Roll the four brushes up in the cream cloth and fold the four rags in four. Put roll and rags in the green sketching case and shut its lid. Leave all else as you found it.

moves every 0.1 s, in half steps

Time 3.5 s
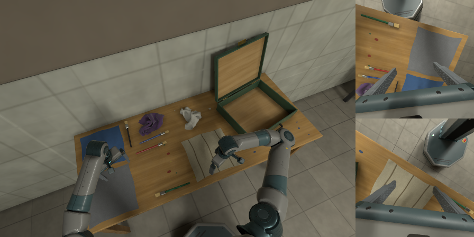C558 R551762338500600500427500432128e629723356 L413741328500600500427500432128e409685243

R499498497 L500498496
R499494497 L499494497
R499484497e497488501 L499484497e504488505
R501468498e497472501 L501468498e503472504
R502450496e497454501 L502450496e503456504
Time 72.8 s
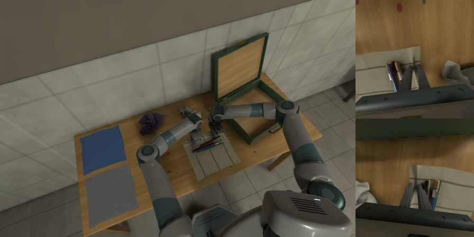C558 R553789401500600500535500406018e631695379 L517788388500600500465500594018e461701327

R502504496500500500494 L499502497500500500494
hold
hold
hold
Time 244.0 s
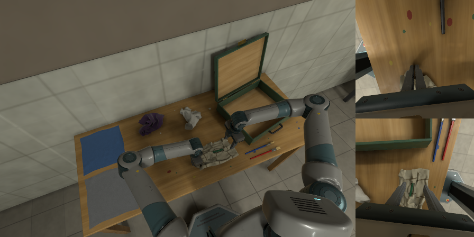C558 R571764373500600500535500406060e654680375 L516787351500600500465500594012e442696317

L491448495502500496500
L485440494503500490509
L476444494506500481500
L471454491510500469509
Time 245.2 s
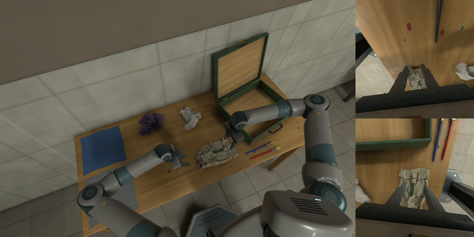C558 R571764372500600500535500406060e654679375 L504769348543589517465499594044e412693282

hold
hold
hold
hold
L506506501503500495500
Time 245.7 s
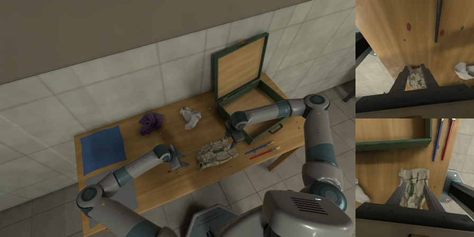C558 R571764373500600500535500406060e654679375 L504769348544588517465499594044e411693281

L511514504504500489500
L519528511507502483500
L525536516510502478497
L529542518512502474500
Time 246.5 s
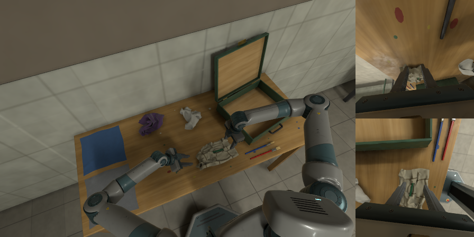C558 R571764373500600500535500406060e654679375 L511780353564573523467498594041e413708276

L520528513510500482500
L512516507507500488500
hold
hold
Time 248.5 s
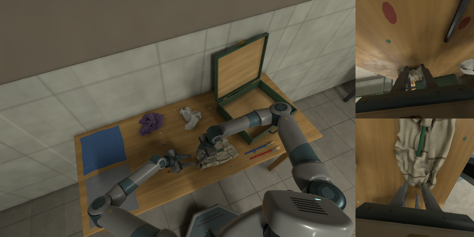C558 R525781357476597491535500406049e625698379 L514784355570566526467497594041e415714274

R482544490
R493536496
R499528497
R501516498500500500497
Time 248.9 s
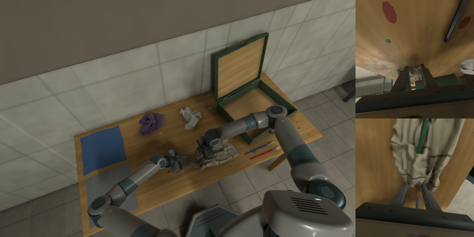C558 R524787357476597491535500406047e622703378 L514784355570566526467497594041e415714274

hold
hold
hold
hold
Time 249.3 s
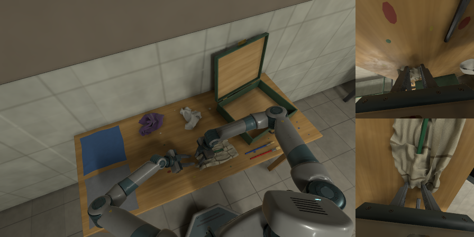C558 R524787357476597491535500406046e621704378 L514784355570566526467497594041e415714274

hold
R501500498500500500503
R501500498500500500493
R501500498500500500493
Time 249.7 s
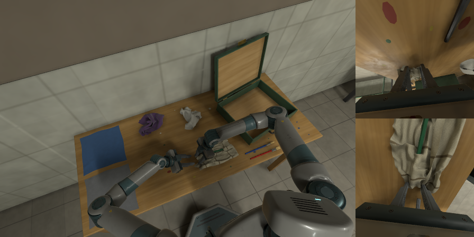C558 R524788357476597491535500406040e621704378 L514784355570566526467497594041e415714274

R503498499500500500493
hold
R503498499500500500497
hold
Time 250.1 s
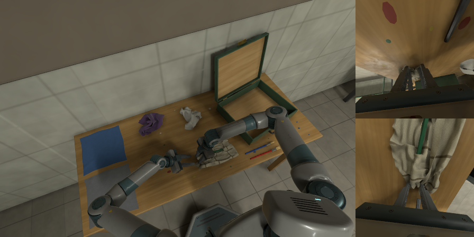C558 R524788357476597491535500406035e622704378 L514784355570566526467497594041e415714274

R501498498502500501493
hold
R501500498500500500496
hold
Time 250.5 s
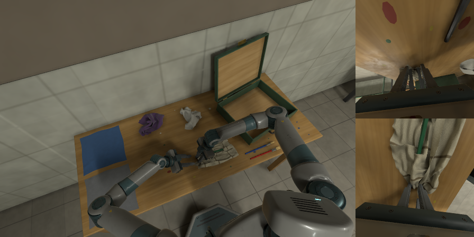C558 R524788357476597491535500406024e622704378 L514784355570566526467497594041e415714274

hold
hold
R501498498500500500493
hold
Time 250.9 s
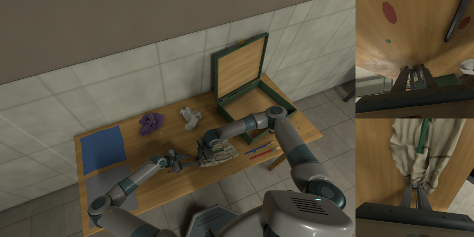C558 R524788357476597491535500406017e621704378 L514784355570566526467497594041e415714274

R501498498502500501495
hold
hold
hold
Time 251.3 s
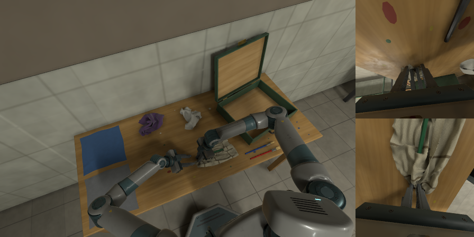C558 R524788357476597491535500406012e621704378 L514784355570566526467497594041e415714274

R503498499499500502496
hold
hold
R501500498500500500500
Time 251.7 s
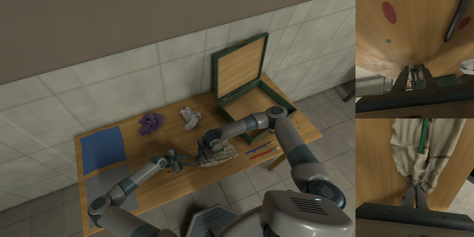C558 R524787357475596491535500406007e622704378 L514784355570566526467497594041e415714274

R501500498500500500497
hold
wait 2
R506486501500500500497
R511470501
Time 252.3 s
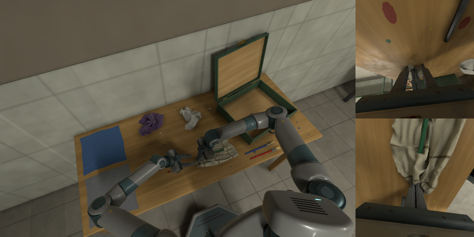C558 R524787357475596491535500406003e622704378 L514784355570566526467497594041e415714274

R516450504e513462509
R520438504500500500504e522458510
R529436509499500502500e535458508
R537438511498500504500
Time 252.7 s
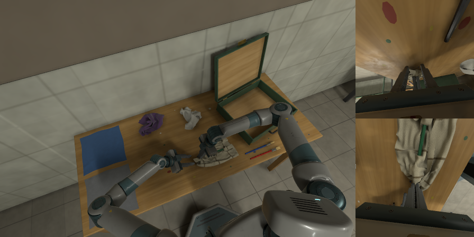C558 R527779358475596491535500406003e626698379 L514784355570566526467497594041e415714274

R545442513496500507500
R551446514497500510500
R554450518497500510500
R555454516497500510500
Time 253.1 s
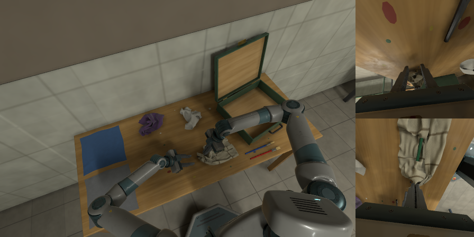C558 R535770361471595490535500406003e638693379 L514784355570566526467497594041e415714274

R558466518
R565478519498500504500
R567486523
R569490524
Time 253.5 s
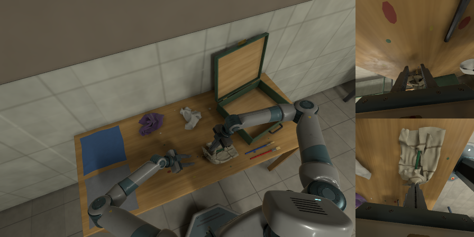C558 R545765364468594488534500406003e650690376 L514784355570566526467497594041e415714274

R562492520e556486481
R552494517e545486484
R534496509
hold
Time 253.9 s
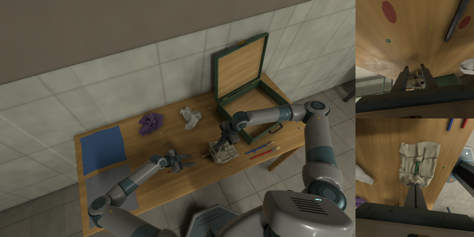C558 R553764368468594488534500406003e659688373 L514784355570566526467497594041e415714274

hold
hold
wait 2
R501498498
hold
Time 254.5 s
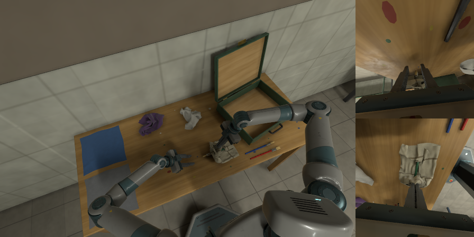C558 R554764368468594488535500406003e660688373 L514784355570566526467497594041e415714274

R503498499
hold
hold
hold
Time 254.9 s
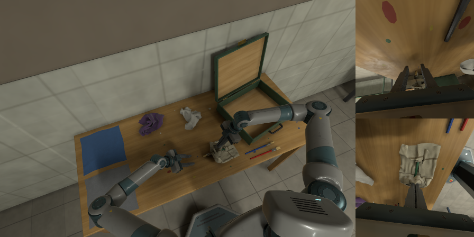C558 R554764368468594488535500406003e660688372 L514784355570566526467497594041e415714274

hold
R511506501 L519498503497500505497e509486530
R524514506 L538496510496498511500e520480554
R541526513 L562492516492498518500
R552532517 L575492521491498525500
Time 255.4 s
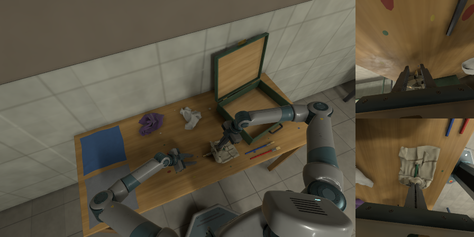C558 R557766369468594488535500406003e663689371 L519784356567570525467498594038e417712281

R554538518 L581494524490498522500
R549540515 L574500523492498518497
R542542511 L565508519
R532542508 L557512517
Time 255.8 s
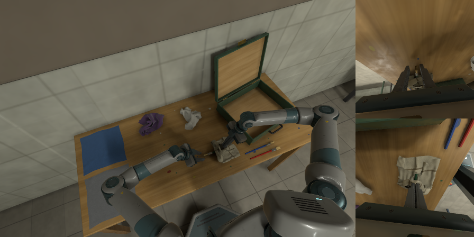C558 R565773372468594488535500406003e669691367 L531784360558578522466499594035e426711295

R526538507 L548512513
R519530506 L540508510
R512518502 L524504506
R507508499
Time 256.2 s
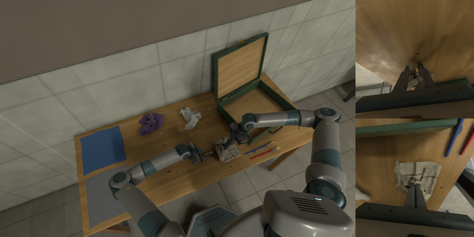C558 R569779374468594488535500406003e672693366 L538786363558579522466499594035e431713300

R503502499
hold
hold
hold
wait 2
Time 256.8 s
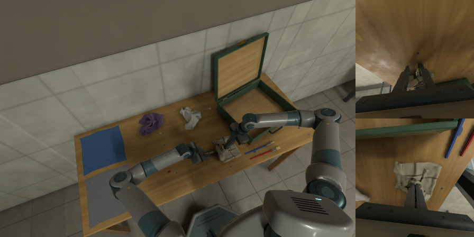C558 R570779374468594488535500406003e672694365 L539786363558579522466499594035e432713301

R497496496
L497498496
hold
R498498499
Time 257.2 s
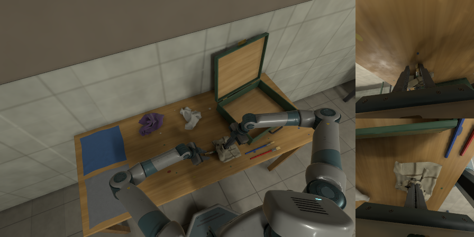C558 R569779374468594488535500406003e672694365 L538786363558578522466499594035e432713300

hold
hold
hold
L501500498500500500482
hold
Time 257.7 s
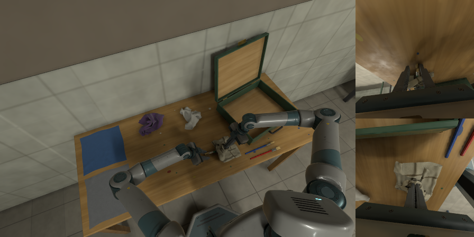C558 R569779374468594488535500406003e672694365 L538786363558578522466499594021e431713300

hold
L499498497
L499498497500500500483
hold
